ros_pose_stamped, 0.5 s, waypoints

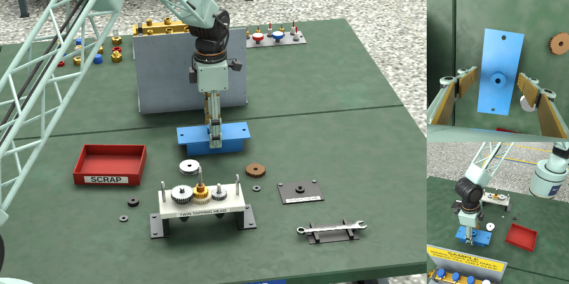R 322 -884 53, 0 0 -100, -79 61 0, 104. Base. Camera -879 233 1137, 60 -56 -57, -69 -72 -3
pose: {position: {x: 0.3222, y: -0.8838, z: 0.0529}, orientation: {x: 0.441, y: -0.897, z: 0.000, w: 0.001}}
gripper: {position: 0.1043}
base: {forward: 0.0000, left: 0.0000, turn_left: 0.000}

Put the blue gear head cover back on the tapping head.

gripper: {position: 0.0436}
base: {forward: -0.0001, left: -0.0001, turn_left: 0.000}
